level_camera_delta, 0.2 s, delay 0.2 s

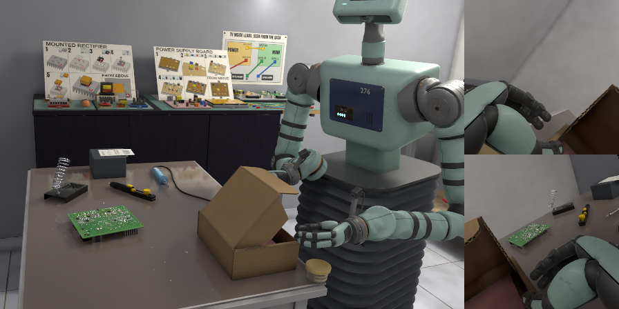R 94 414 1098, -39 39 -83, -90 4 44, 14, tips 12 25 104, 18 52 105, 3 51 106. L 184 415 885, -98 8 15, 15 0 99, 26, tips 12 -20 104, 18 -59 106, 3 -59 105. Base. Camera 513, 2 27 96, 100 -7 0

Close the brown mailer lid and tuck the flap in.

R475491528503497493491t500505501i500496500m500497500 L509488473481511495506t500503500i500497500m500497500 B500500500
